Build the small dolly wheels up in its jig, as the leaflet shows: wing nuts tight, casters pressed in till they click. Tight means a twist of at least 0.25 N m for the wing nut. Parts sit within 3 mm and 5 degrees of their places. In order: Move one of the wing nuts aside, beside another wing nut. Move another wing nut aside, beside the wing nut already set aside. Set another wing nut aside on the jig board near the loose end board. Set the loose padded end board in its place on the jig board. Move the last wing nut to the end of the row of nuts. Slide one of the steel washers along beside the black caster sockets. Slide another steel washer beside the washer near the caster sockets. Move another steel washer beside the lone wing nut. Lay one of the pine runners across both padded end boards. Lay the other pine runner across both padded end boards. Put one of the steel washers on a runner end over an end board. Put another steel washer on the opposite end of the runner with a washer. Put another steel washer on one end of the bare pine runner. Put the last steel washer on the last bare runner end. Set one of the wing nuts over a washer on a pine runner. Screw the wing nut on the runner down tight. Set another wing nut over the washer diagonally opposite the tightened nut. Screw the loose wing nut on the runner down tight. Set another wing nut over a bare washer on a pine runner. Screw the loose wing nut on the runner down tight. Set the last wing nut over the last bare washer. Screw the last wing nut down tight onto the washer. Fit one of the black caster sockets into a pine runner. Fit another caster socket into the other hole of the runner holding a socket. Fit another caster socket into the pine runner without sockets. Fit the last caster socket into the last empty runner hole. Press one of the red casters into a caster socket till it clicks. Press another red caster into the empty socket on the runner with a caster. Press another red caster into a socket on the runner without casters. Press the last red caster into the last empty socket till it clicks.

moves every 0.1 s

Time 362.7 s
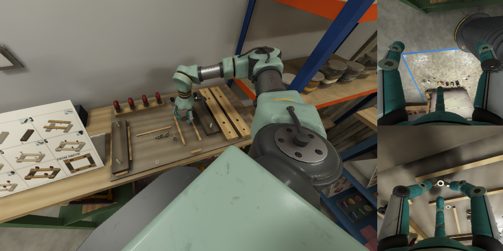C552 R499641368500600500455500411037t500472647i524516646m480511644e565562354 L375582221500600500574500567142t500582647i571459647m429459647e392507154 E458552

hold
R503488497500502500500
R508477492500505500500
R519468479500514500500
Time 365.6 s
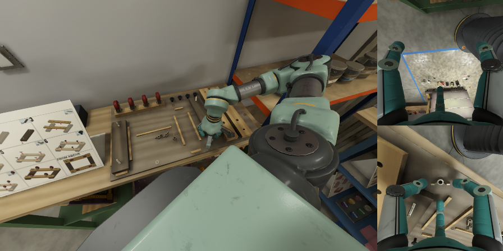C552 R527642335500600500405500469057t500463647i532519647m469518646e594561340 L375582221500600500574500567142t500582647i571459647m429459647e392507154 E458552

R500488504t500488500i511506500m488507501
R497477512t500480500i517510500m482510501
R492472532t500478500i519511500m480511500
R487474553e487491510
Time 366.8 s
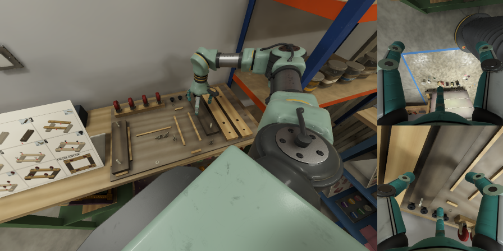C552 R517631381500600499405500468110t500437647i554531647m445531647e578558350 L375582221500600500574500567142t500582647i571459647m429459647e392507153 E458552

hold
hold
hold
R501508499
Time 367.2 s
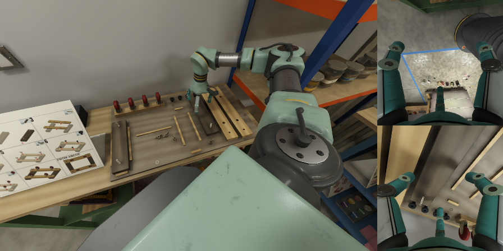C552 R516630383500600500405500468110t500437647i554531647m445531647e578558350 L375582221500600500574500567142t500582647i571459647m429459647e392507154 E458552

R501517499
R501525499
R501527499
R501524498
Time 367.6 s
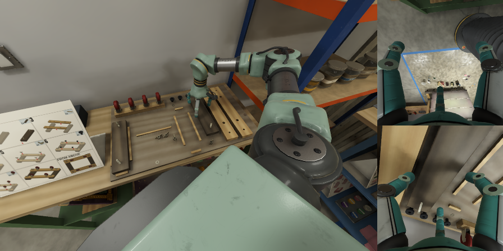C552 R517638383500600500405500468110t500437647i554531647m445531647e577561350 L375582221500600500574500567142t500582647i571459647m429459647e392507154 E458552

R501517498
R500508499
hold
hold
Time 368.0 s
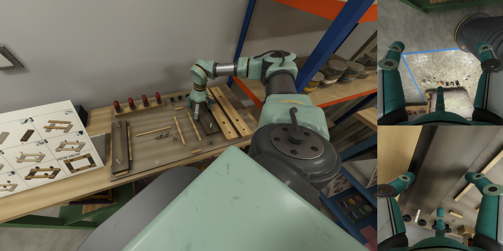C552 R516643383500600500405500468110t500437647i554531647m445531647e576563350 L375582221500600500574500567142t500582647i571459647m429459647e392507154 E458552

Rt500505500i497498500m503498500
R501499499t500512500i490494500m510494500
Rt500512500m510494500
Rt500497500i490494500m510494500
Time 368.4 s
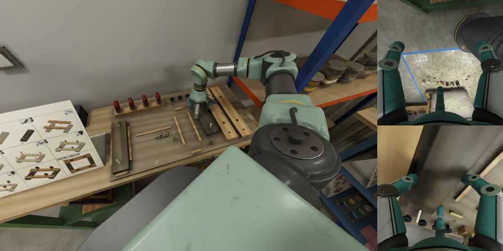C552 R517643383500600500405500468094t500444647i547527647m453527647e576563350 L375582221500600500574500567142t500582647i571459647m429459647e392507154 E458552

Rt500498500i499500500m501500500
Rt500503500i496497500m504497500
Rt500515499i487492498m513492498
Rt500515499i485491498m515491498
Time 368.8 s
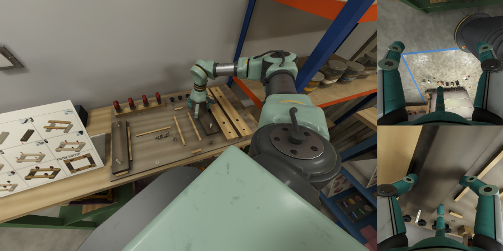C552 R517643383500600500405500468084t500444647i539525646m461525646e576563350 L375582221500600500574500567142t500582647i571459647m429459647e392507154 E458552

Rt500516499i486491498m514491498
Rt500517498i492490498m508490498
Rt500516499i496489499m504489499
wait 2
R497487496i497488499m502488499
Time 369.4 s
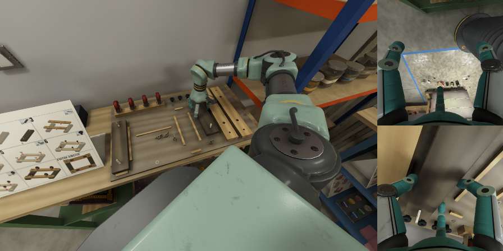C552 R517643383500600500405500468078t500444647i535524646m465525646e576563350 L375582221500600500574500567142t500582647i571459647m429459647e392507154 E458552

R491477490
R476472476i498488499
R463475461e482493508
R453484451i499488498m501488499e472496511
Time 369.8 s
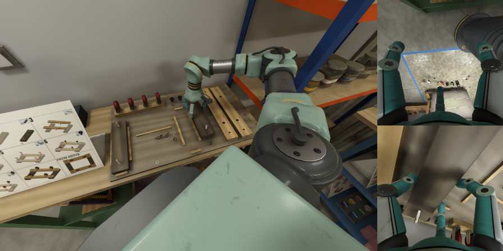C552 R508635374500600501405500468078t500443647i535524647m465524646e574561351 L375581221500600500574500567142t500582647i571459647m429459647e391507153 E458552

R453493451500501500500
R463504461i500488498m500488499
R475511474
R489511487
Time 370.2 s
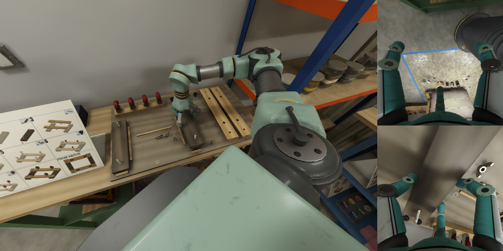C552 R495637362500600501405500469078t500443647i535523646m465523646e565562354 L375582221500600500574500567142t500582647i571459647m429459647e392507154 E458552

R496505494
hold
hold
hold
hold
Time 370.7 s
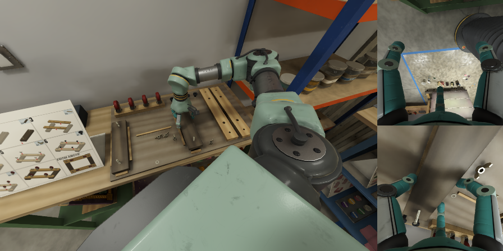C552 R495638361499600501405500469078t500443647i535523646m465523646e564563354 L375582220500600500574500567142t500582647i571459647m429459647e392507153 E458552

hold
R501498499499500499500
hold
hold
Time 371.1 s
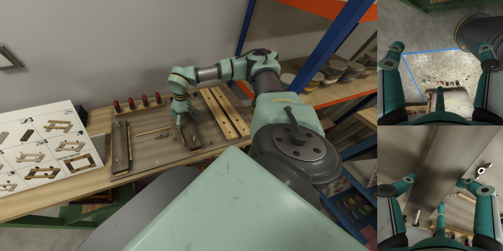C552 R495638361500600500405500469078t500443647i535523646m465523646e563563354 L375582221500600500574500567142t500582647i571459647m429459647e392507153 E458552

R500502498
R499507497500501500500
R500511497
R500511498
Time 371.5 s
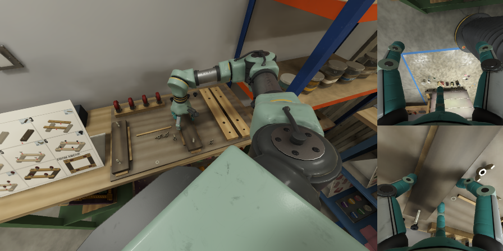C552 R494641360500600500405500470078t500443647i535523646m465523646e563565354 L375582221500600500574500567142t500582647i571459647m429459647e392507153 E458552

R500507499
hold
hold
hold
hold
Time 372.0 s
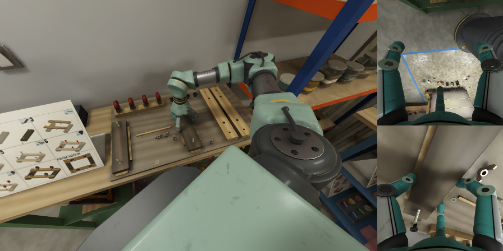C552 R494642360500600500405500470078t500442646i535522646m465522646e562566355 L375582221500600500574500567142t500582647i571459647m429459647e392507154 E458552

R501498499
R501496499
R501496500
R501497501
R501498501
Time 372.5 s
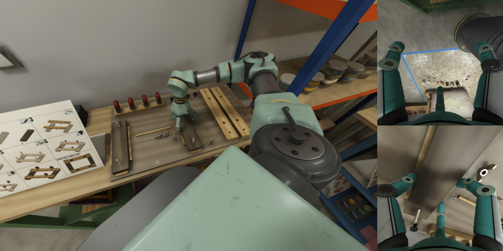C552 R494642360500600500405500470078t500442646i535522646m465522646e562565354 L375582221500600500574500567142t500582647i571459647m429459647e392507153 E458552

R501499500
R501500499
R501501499
hold
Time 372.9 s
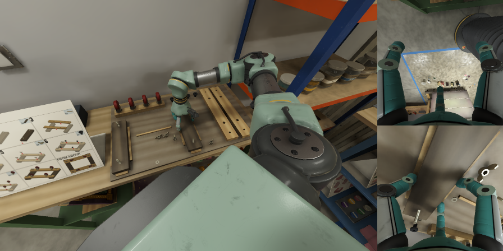C552 R494643361500600500405500470079t500442646i535522646m465523646e563566354 L375582221500600500574500567142t500582647i571459647m429459647e392507153 E458552

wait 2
R500500499t500509500i499496500m501496500
Rt500499500i500499500m500499500
Rt500499500i501501500m498501500
Rt500498500i503501500m497501500
